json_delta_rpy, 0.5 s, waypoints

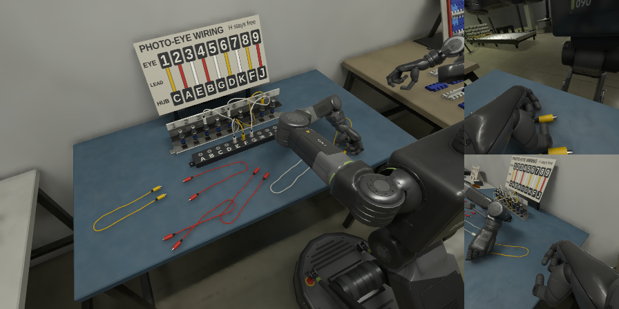R 433 -349 162, -22 42 -88, 89 46 0, 9, tips 17 30 107, 18 64 107, 7 44 74, -10 40 66, -21 39 60. L 330 -52 -3, -37 29 -88, 66 75 -2, 17, tips 17 -23 106, 17 -67 108, 6 -43 74, -10 -40 66, -21 -39 60. Base. Camera -118 625 785, 63 -24 -74, -41 -91 -6

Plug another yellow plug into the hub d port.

{"right": {"position": {"x": -0.1, "y": -0.5, "z": 0.1}, "rotation": {"roll": 0.0, "pitch": -0.1, "yaw": 0.4}, "grip": 0.10, "thumb": {"thumb_x": -0.1, "thumb_y": -1.0, "thumb_z": -0.5}, "index": {"index_x": 0.0, "index_y": 0.2, "index_z": -0.1}, "middle": {"middle_x": 0.0, "middle_y": 0.2, "middle_z": -0.5}, "ring": {"ring_x": 0.0, "ring_y": 0.0, "ring_z": -0.1}, "little": {"little_x": -0.5, "little_y": 0.0, "little_z": 0.3}}, "left": {"position": {"x": -0.3, "y": 0.2, "z": -0.2}, "rotation": {"roll": 0.9, "pitch": -0.8, "yaw": 9.3}, "grip": 0.10, "thumb": {"thumb_x": 0.1, "thumb_y": -5.4, "thumb_z": -0.3}, "index": {"index_x": 0.6, "index_y": 2.5, "index_z": -1.1}, "middle": {"middle_x": 0.0, "middle_y": 0.2, "middle_z": -0.6}, "ring": {"ring_x": -0.1, "ring_y": -0.8, "ring_z": -0.1}, "little": {"little_x": 0.0, "little_y": 0.0, "little_z": -1.5}}, "base": {"forward": -0.5, "left": -0.1, "turn_left": 0.0}}
